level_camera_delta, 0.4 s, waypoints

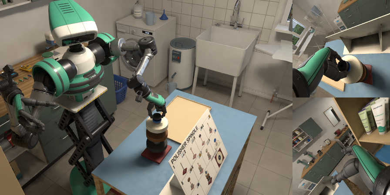R -360 557 684, 95 32 -3, -4 3 -100, 96, tips 15 -12 123, 21 106 124, 4 106 125, -13 107 122, -28 104 102. L 42 809 972, 0 100 0, -100 0 -1, 22, tips 16 -20 124, 15 -70 125, 6 -44 71, -10 -40 63, -21 -39 57. Base. Camera 1076, -1 58 81, 100 2 0

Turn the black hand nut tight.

R500500500t500500500 L500499500500543500485t500491499i501509498m500500495r500500495l500499497 B500500500
